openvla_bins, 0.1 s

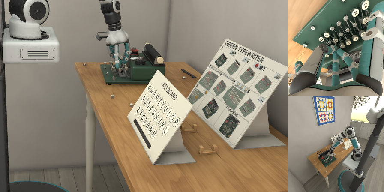R -97 -161 1959, 20 91 37, 96 -25 11, 5, tips 0 -10 146, 109 -35 132, 6 8 147, -8 8 147, -113 -37 129. Base. Camera 580, 7 -94 -33

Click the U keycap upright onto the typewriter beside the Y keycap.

129 124 126 128 128 128 6 128 128 128 128 128 128 128 128 128 128 128 128 128 128 128 128 128 128
